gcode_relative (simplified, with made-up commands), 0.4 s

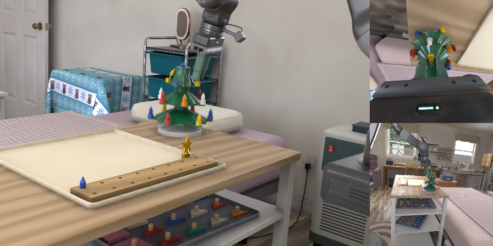R 629 66 974, 23 8 -97, -35 94 -1, 22. Base. Camera -381 1074 1158, 70 -67 -22, -68 -73 6

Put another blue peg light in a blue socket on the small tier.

G91 G1 X-37.9 Y-2.3 Z21.9 A0.0 B0.1 C1.5 S21.8
